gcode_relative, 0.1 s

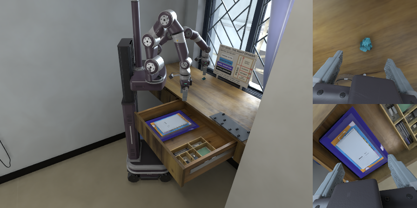R 256 -276 1065, 1 0 -100, 0 -100 0, 94. L 536 355 965, 0 0 -100, -2 -100 0, 91. Base. Camera 71 -1381 1696, 0 84 -54, 100 -1 -1

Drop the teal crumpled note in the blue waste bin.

T1 G91 G1 X0.4 Y0.1 Z-0.1
T2 G91 G1 X4.0 Y-0.4 Z-12.6 A0.0 B0.0 C0.0 S86.8
